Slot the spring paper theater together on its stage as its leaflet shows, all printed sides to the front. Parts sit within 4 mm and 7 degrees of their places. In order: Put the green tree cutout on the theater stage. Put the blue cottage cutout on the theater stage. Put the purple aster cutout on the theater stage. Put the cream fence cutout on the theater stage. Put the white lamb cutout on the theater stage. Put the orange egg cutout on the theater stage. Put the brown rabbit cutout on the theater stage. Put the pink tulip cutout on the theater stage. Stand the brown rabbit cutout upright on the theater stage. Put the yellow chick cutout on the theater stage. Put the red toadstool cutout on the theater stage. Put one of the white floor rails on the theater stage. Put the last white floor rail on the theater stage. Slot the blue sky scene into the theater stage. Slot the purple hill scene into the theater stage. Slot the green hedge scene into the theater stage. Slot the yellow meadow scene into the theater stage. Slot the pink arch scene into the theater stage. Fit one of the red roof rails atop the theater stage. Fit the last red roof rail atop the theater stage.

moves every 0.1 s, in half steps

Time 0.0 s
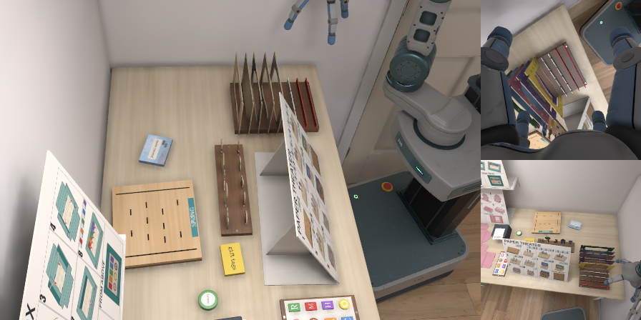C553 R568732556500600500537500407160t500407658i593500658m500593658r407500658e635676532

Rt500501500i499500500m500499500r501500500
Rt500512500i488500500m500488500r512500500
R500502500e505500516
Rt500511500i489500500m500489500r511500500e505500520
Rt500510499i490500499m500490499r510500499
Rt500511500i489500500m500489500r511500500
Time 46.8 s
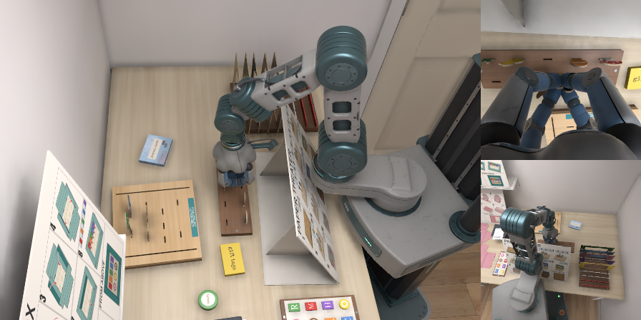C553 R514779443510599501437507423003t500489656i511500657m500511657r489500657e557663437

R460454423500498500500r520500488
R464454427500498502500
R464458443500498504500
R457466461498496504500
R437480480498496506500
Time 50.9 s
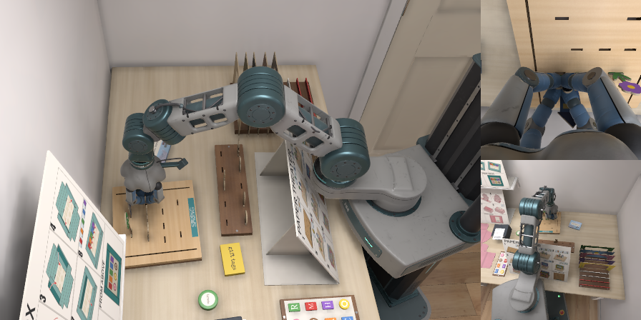C553 R454785430497600500443498418003t500489656i511500656m500511657r489500656e520686431

R500496500i479502487m501478486r520502488
R500494500i479502487m501478486r519502488
Ri479502487m501478486r520502488
Ri479502487m501478486r520502488
R500502500i479502487m501478486r520502488
R500504500i479502487m501478486r520502488
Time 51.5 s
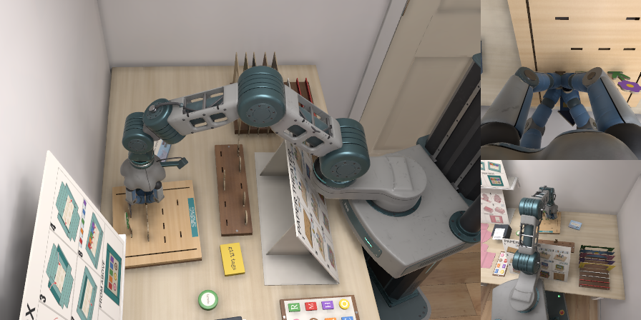C553 R454784430497600500443498418003t500489656i511500656m500511657r489500657e521686431

R500504500i479502487m501478486r520502488
R500504500i479502487m501478486r520502488
R500506500i479502487m501478486r520502488
R502508500i479502487m501478486r520502488
R500512500i479502487m501478486r520502488
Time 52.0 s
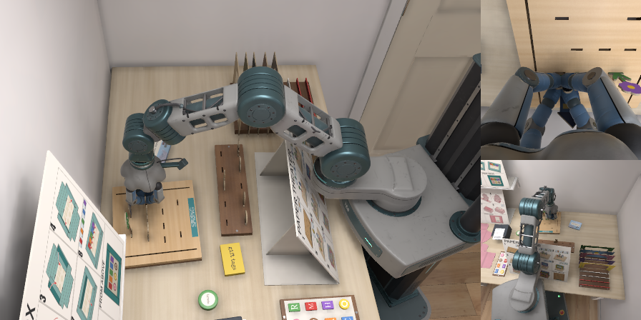C553 R455785430496600500443498418003t500489656i511500656m500511657r489500657e520686431

R500516502i479502487m501478486r520502488
R500500502i479502487m501478486r519502488
Ri479502487m501478486r519502488
Ri479502487m501478486r520502488
Ri479502487m501478486r520502488
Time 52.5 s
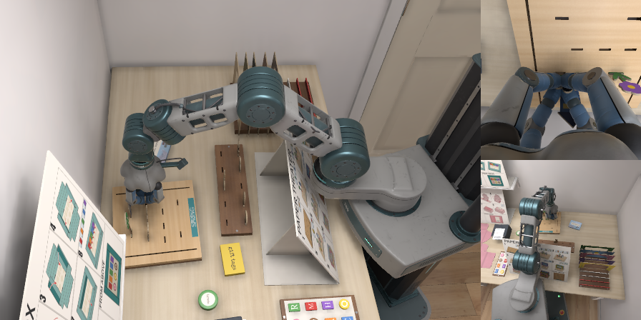C553 R454785430497600500443498418003t500489656i511500656m500511657r489500657e521686431

Ri479502487m501478486r520502488
Ri479502487m501478486r520502488
R500500500i479502487m501478486r520502488
R500496500i479502487m501478486r520502488
R500494500i479502487m501478486r520502488
Ri479502487m501478486r520502488
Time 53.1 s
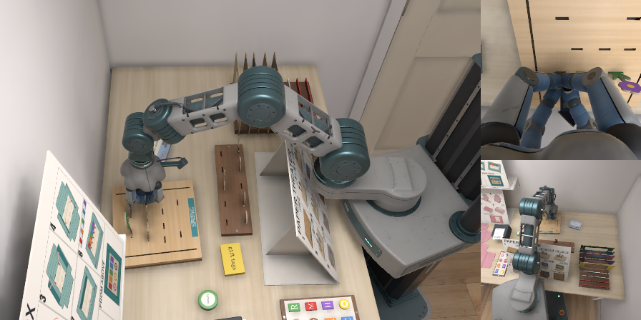C553 R454784430497600500443498418003t500489656i511500656m500511657r489500657e521686431

Ri479502487m501478486r520502488
R500502500i479502487m501478486r520502488
R500504500i479502487m501478486r520502488
R500504500i479502487m501478486r520502488
R500504500i479502487m501478486r520502488
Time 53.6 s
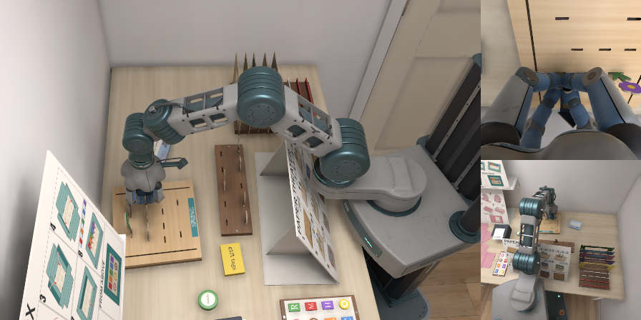C553 R454785430497600500443498418003t500489656i511500656m500511657r489500657e521686431

R500506500i479502487m501478486r520502488
R500508500i479502487m501478486r520502488
R500512500i479502487m501478486r520502488
R500516502t500510495i479502487m501478486r520502488
R500500502i479502487m501478486r520502488
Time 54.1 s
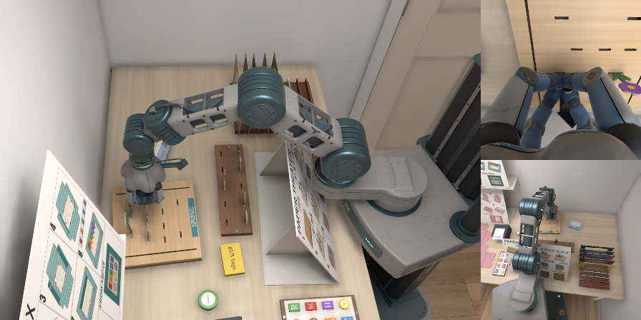C553 R454785430496600500443498418003t500489656i511500656m500511657r489500656e520686431

Ri479502487m501478486r519502488
Ri479502487m501478486r520503488
Ri479502487m501478486r520503488
Ri479503487m501478486r520503488
Ri479503487m501478486r520503488
R502498500i479503487m501478486r520503488
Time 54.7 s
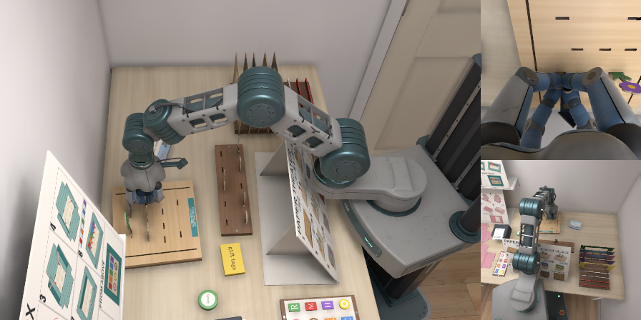C553 R454785430497600500443498418003t500489656i511500656m500511657r489500657e520686431

R500490500i479503487m501478486r520503488
R500482500i479503487m501478486r520503488
R500482498i479503487m501478486r520503488
R500486498502498502500i479503487m501478486r520503488
Ri479503487m501478485r520503488
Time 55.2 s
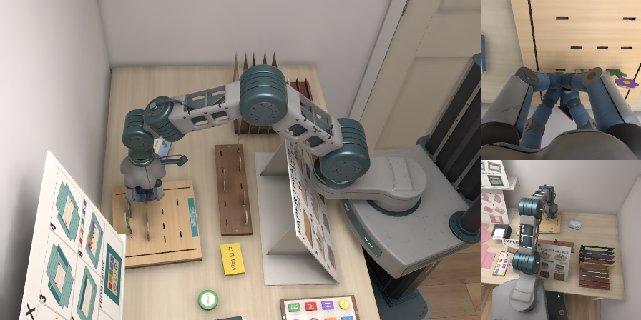C553 R454781430496600500443498418003t500489656i511500656m500511657r489500657e522685431

R500498500500500500500i479503487m501478485r520503488
Ri479503487m501478486r520503488
Ri479503487m501478486r520503488
R502502498502500500500i479503487m501478486r520503488
R502504494504502500500i479503487m501478486r520503488
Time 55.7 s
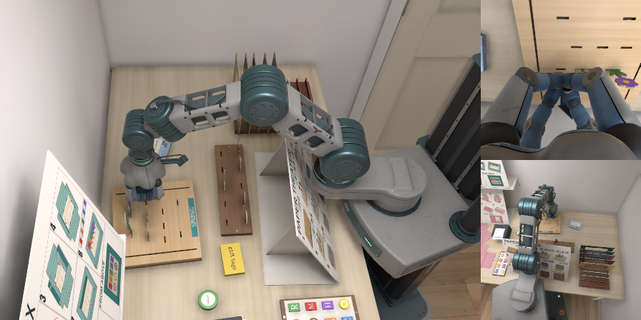C553 R455781430496600501443499418003t500489656i511500656m500511657r489500657e522685431

R502506492506504500500i479503487m501478486r520503488
R502508494i479503487m501478486r520503488
R502510496i479503487m501478486r520503488
R500510500i479503487m501478486r520503488
R500508500i479503487m501478486r520503488
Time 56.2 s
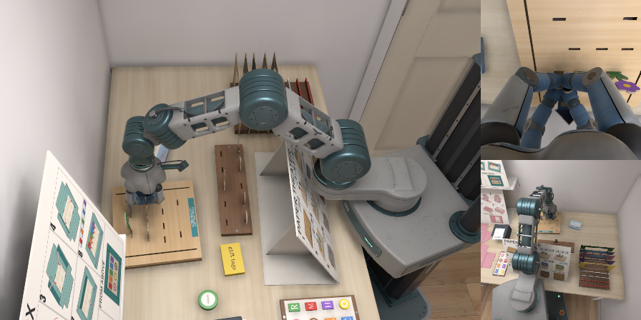C553 R455784429496600504442501419003t500489656i511500656m500511657r489500657e521685429

R500506500i479503487m501478486r520503488
R500506500i479503487m501478486r520503488
R500506500i479503487m501478486r520503488
R500506500i479503487m501478486r520503488
R500508500i479503487m501478486r520503488
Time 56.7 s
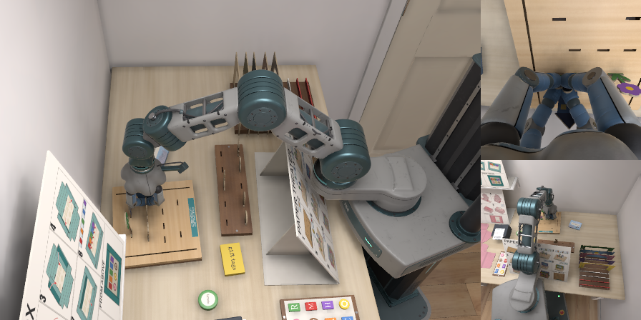C553 R455785429496600504442501419003t500489656i511500656m500511657r489500657e521686429

R500510500i479503487m501478486r520503488
R500510500i479503487m501478486r520503488
R502508502i479503487m501478486r520503488
Ri479503487m501478486r520503488
R500502500i479503487m501478486r520503488
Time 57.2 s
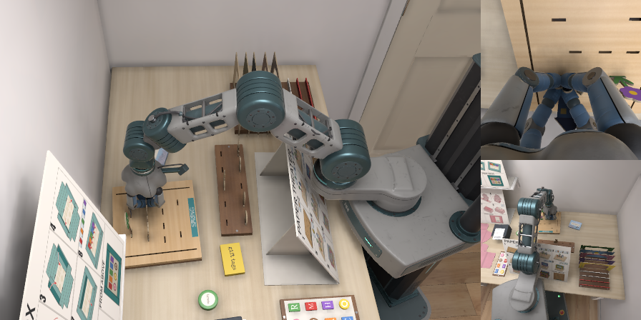C553 R455787429496600503442501419003t500489656i511500656m500511657r489500657e520687429

Ri479503487m501478486r520503488
Ri479503487m501478485r520503488
Rt500507496i485502491m501484490r514502492
R500500500t500502499i496501498m500495498r504501498
R500498500t500499500i501500500m500501500r499500500
Rt500497500i503500500m500503500r497500500
Rt500495500i505500500m500506500r494500500
Rt500494500i506500499m500506499r494500499
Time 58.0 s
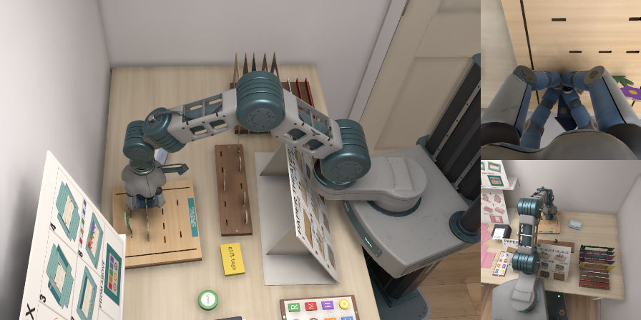C553 R455787429496600504442501419010t500485657i515500657m500515657r485500657e520687429

Rt500493501i506500500m500506500r494500500
Rt500497500i503500500m500503500r497500500
Rt500499501i501500501r499500501
R500496500t500497500i504500500m500504500r496500500
R500480500
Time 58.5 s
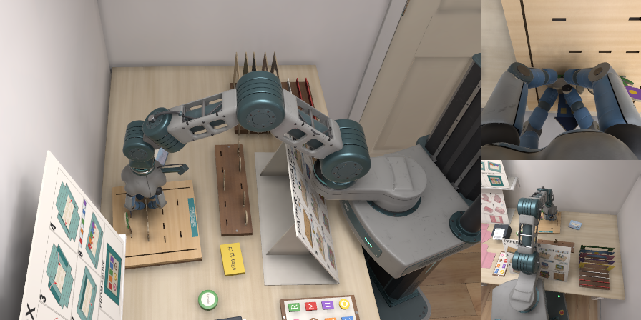C553 R455787429496600504442501419021t500480657i520500657m500520657r480500657e520687429

R502464500i504500500r497500500
R508458502
R520460503500500498500
R542472505
R564482508500502494500
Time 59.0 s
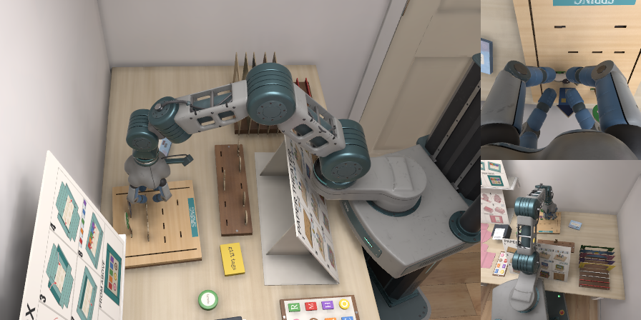C553 R459778430497600503442501419028t500477657i524500657m500523657r477500657e526680429

R582486510500502490500
R594488511500504486500
R602492513498504484500
R606492513498504484500
R606492513500506484500
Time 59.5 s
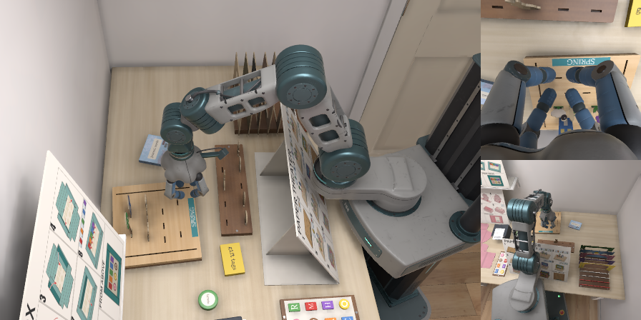C553 R485775432507600502440506421028t500477657i524500657m500523657r477500657e540669431

R604494513500506484500
R598496513500504486500
R590498513500502488500
R576502510
R560506506
